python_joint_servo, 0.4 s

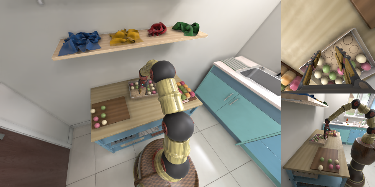R joints 5 28 28 76 0 48 36, 681 -55 949, 0 0 -100, 66 75 0, 55. Torso joints 256. Base. Camera 53 168 1742, 61 -19 -77, -29 -96 0
arm.servo_j([0.085, 0.482, 0.492, 1.330, -0.004, 0.833, 0.636])
arm.gripper.move(0.055)
torso.move(0.256)
base.move(0.000, 0.000, 0.000)

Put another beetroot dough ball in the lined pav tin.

arm.servo_j([-0.074, 0.419, 0.521, 1.403, 0.002, 0.797, 0.790])
arm.gripper.move(0.056)
